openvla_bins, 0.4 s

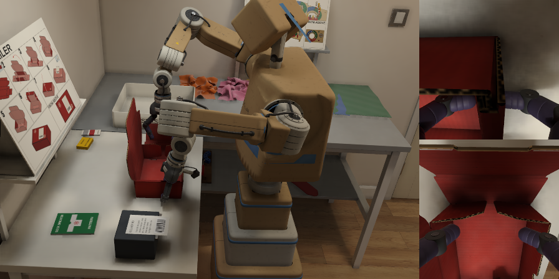R -175 -6 1508, -5 89 45, 100 5 3, 64, tips 0 -40 140, 0 40 140. L -158 187 1365, -33 78 54, 3 58 -82, 21, tips 0 17 128, 0 -20 128. Base. Camera 1680, 6 -85 -52

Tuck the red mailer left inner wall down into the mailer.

128 128 110 114 178 145 102 128 129 127 128 123 124 128 128 128 128 128 128 7 128 125 127 128 131 126 128 128 128
